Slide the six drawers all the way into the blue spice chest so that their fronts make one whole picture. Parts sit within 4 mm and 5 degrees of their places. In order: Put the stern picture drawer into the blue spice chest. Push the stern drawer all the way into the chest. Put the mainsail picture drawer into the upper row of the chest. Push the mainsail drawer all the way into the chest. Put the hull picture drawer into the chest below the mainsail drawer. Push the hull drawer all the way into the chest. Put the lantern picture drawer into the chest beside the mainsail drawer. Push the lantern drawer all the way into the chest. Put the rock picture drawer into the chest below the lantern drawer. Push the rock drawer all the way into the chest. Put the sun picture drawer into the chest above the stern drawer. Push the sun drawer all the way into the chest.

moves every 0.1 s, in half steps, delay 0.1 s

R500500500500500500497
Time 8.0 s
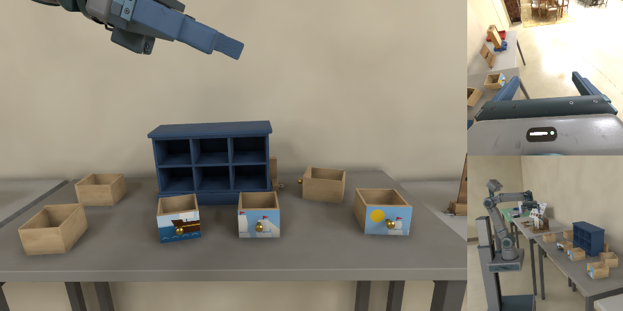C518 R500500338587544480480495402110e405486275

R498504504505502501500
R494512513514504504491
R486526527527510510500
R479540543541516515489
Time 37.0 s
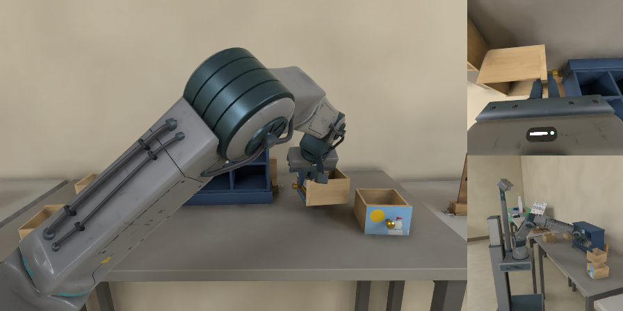C518 R544585440494581558400500490009e502516332

R432488427498440501500
R408492454500436500500
R389496477500432500500
R378500493498430501500
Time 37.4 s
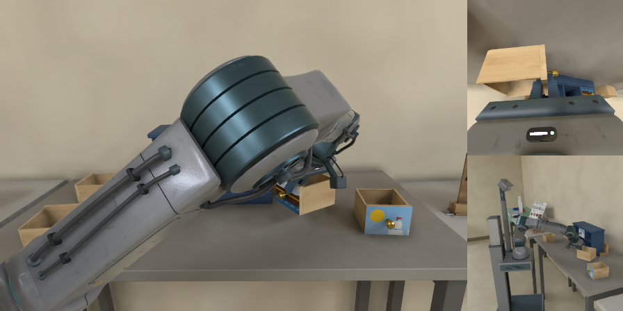C518 R529582424471581550414500449009e504518319

R374500502498428501500
R374500506501428502500
R377500507501430502500
R388500507501436502500
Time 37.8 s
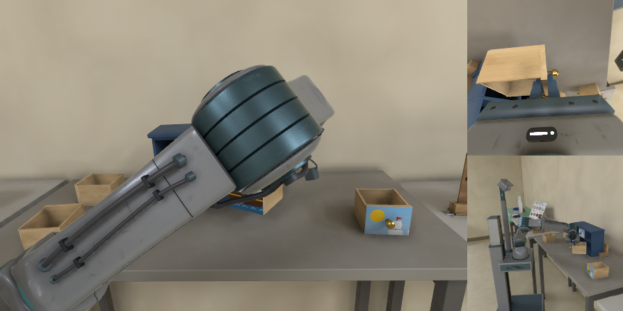C518 R503582423450582529451500413009e505521324

R404498510501444502500e509516555
R432498507501462502500e506514543
R461500504500478500500e503508526
R479500500500488500500
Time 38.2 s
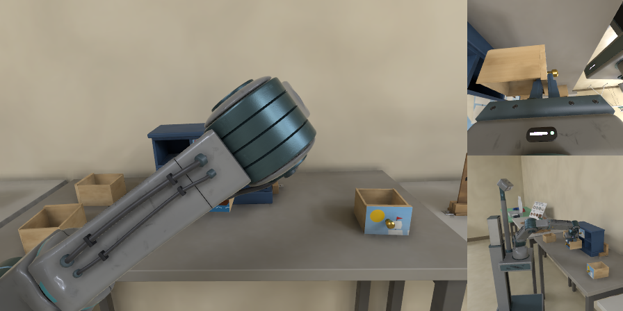C518 R484582425442581508487500401009e507523334

R489498502501494502500
hold
hold
R500500500500500500500
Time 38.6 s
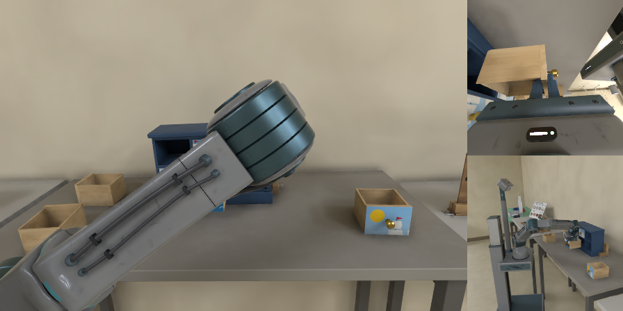C518 R480582425441581503495500400009e507524336

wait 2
R501500506
R504500511
R506500522
R507502528501500497500
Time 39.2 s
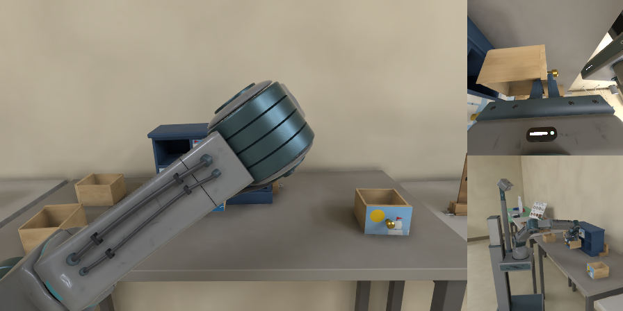C518 R480582427441581503495500400009e507524337

R506502534
R504500535502502499500
R502500536503502501500
R502502538504500500500
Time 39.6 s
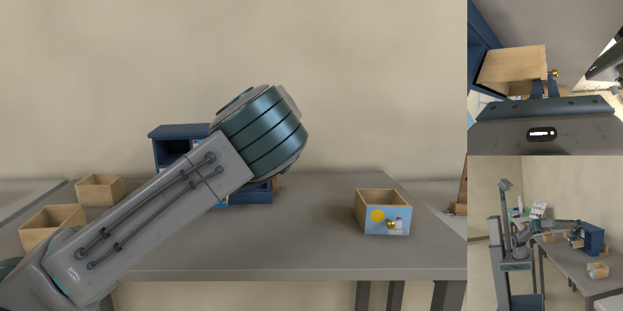C518 R481582433442582503495500400009e507526344

R502504543506500499500
R503504545509500499500
R501504534507500500500
R501502522504500500500
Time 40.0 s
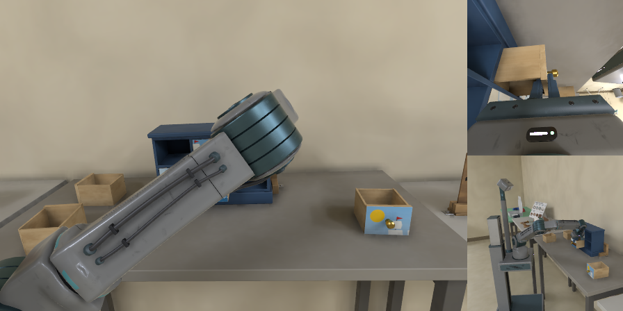C518 R482583442443582507495504400009e507529351

R500500512
hold
hold
hold
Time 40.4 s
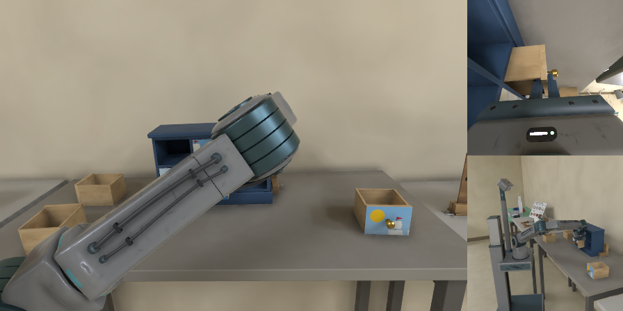C518 R482584446443582508495506400009e507530353

R500500500500500500523
hold
hold
hold
R503494498
